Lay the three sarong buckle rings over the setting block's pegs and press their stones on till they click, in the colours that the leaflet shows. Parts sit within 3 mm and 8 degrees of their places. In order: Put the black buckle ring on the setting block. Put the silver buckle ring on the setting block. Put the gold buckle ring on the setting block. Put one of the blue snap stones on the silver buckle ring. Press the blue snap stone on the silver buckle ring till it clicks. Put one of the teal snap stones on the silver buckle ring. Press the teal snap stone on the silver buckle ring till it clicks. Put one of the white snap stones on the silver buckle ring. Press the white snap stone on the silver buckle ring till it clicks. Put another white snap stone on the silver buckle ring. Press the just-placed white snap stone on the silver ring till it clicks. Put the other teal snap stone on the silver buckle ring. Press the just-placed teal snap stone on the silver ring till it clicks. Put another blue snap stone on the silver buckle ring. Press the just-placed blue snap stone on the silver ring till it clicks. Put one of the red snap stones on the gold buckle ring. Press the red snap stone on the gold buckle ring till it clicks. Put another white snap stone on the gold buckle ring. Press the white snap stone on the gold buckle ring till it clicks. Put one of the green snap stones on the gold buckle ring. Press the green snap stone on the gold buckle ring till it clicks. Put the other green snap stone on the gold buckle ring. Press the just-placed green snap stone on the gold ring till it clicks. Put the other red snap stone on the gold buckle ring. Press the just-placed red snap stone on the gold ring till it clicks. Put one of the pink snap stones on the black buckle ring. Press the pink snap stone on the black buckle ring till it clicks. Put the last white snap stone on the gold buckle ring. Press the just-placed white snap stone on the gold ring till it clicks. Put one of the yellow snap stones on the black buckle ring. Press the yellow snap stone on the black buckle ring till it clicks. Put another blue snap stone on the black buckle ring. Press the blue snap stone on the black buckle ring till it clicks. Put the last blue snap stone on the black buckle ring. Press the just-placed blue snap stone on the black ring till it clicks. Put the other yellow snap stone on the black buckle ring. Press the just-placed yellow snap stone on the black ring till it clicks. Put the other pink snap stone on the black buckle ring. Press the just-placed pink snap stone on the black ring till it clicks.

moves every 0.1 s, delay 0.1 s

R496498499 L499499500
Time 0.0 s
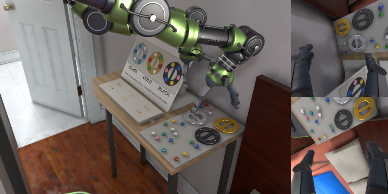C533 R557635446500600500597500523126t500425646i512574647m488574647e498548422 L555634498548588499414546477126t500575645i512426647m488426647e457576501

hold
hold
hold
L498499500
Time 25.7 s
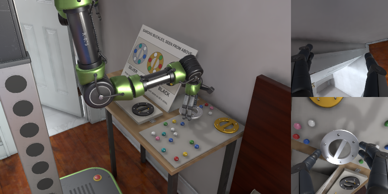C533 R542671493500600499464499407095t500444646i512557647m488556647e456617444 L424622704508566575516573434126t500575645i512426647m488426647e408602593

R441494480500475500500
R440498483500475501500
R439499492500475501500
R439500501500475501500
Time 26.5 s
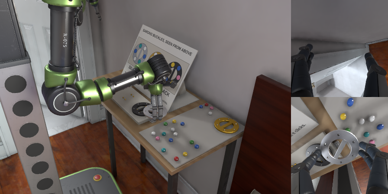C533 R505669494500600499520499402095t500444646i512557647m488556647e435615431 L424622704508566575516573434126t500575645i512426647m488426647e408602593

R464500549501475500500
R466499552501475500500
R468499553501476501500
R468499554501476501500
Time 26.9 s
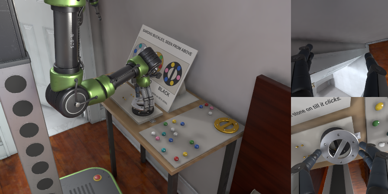C533 R493669510501600499547499412095t500444646i512557647m488556647e442616431 L424622704508566575516573434126t500575645i512426647m488426647e408602593

R468499554500475501500
R468499554500475501500
R468499554501475501500
R468499554501475501500
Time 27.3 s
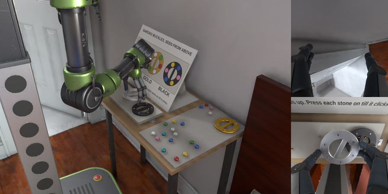C533 R483669528501600499570499428095t500444646i512557647m488556647e452617441 L424622704508566575516573434126t500575645i512426647m488426647e408602593

R468499554501475501500
R468499554501475501500
R468499553501479501500
R469500551501485500500
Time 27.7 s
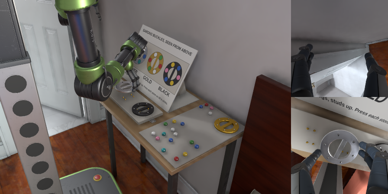C533 R472669546500600500587500451095t500444646i512557647m488556647e458616456 L424622704508566575516573434126t500575645i512426647m488426647e408602593

R471501546501491500500
R475504539
R482506528
R490507516
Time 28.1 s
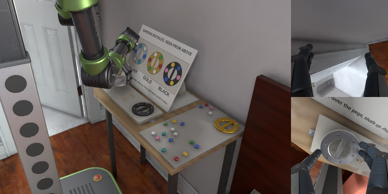C533 R464671560500600500591499458095t500444646i512557647m488556647e459614468 L424622704508566575516573434126t500575645i512426647m488426647e408602593

R496507506
R498506501
R499504499
hold
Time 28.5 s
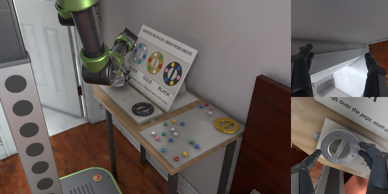C533 R463673562500600500591500458095t500444646i512557647m488556647e459613470 L424622704508566575516573434126t500575645i512426647m488426647e408602593

hold
R499500499
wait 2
R498502497
R496505496
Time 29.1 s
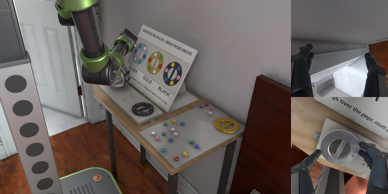C533 R462674562500600500590500457095t500444646i512557647m488556647e459613469 L424622704508566575516573434126t500575645i512426647m488426647e408602593

R494508494
R493509494
R495509495
R497508497
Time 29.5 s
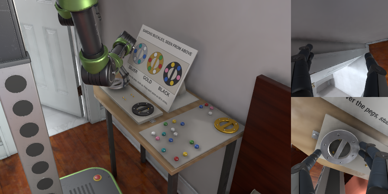C533 R460677560500600500591500457095t500444646i512557647m488556647e458614468 L424622704508566575516573434126t500575645i512426647m488426647e408602593

R499507499
R499506499
R500505499
R500504499
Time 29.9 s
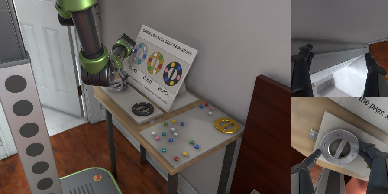C533 R460679560500600500591500458095t500444646i512557647m488556647e458614468 L424622704508566575516573434126t500575645i512426647m488426647e408602593

hold
hold
hold
hold
R500501499t500503500i500497500m500497500
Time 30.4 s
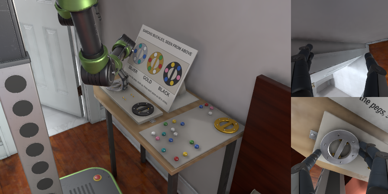C533 R460679560500600500590500457096t500444645i512557646m488557646e458614468 L424622704508566575516573434126t500575645i512426647m488426647e408602593

R500500499t500501500i500500501m500500501
Rt500498500i500502500m500502500
R500498499t500497500i500503500m500503500
R500492498t500496500i500504500m500504500
R501485497t500499500i500501500m500501500
R505478493t500496500i500502500m500502500
R511476486
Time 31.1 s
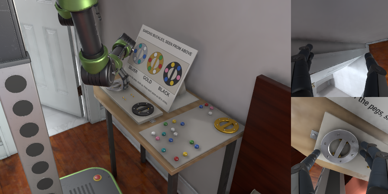C533 R460677560500600500590500457102t500441646i512560647m488560647e458614467 L424622704508566575516573434126t500575645i512426647m488426647e408602593

R523479474m500502500
R534484462499501500500
R543490453499503500500
R548495448499505500500
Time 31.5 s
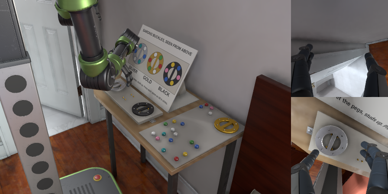C533 R468670552500600500590500457107t500438646i512561647m488561647e459616460 L424622704509566575516573434126t500575645i512426647m488426647e408602593

R550498445500510500500
R550499445500515500500
R550500445500519500500
R550500445499521499500
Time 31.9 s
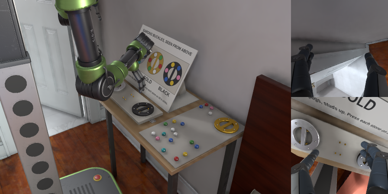C533 R485669535499600501585501447107t500438646i512561647m488561647e457617448 L424622704509566575516573434126t500575645i512426647m488426647e408602593

R551500444499521499500
R551500444499521499500
R552500445499521499500
R551500445499521499500
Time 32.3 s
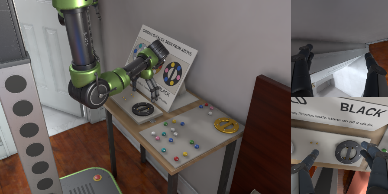C533 R501669517499600501570501428107t500438646i512561647m488561647e453617442 L424622704509566575516573434126t500575645i512426647m488426647e408602593

R552500445499521499500
R553500446499521499500
R556500449499521499500
R559500454499521499500
